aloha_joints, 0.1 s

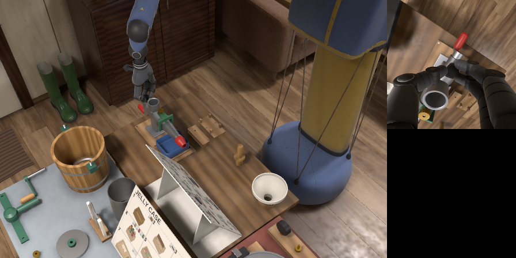R joints 100 43 -120 87 -68 8 -69, 840 -386 191, 0 0 -100, -92 -38 0, 13, tips 0 -19 175, 15 15 177, -15 17 177. Torso joints 809. Base. Camera 1586 859 1621, -41 -51 -76, -75 66 -3
[1.741, 0.756, -2.088, 1.514, -1.179, 0.141, -1.207, 0.08, 0.000, -0.019, 0.175, 0.015, 0.015, 0.177, -0.015, 0.017, 0.177, 0.809, 0.000, 0.000, 0.000]

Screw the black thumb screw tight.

[1.717, 0.766, -2.043, 1.509, -1.208, 0.125, -0.862, 0.00, 0.000, 0.005, 0.163, 0.015, -0.006, 0.167, -0.015, -0.006, 0.167, 0.809, 0.000, 0.000, 0.000]
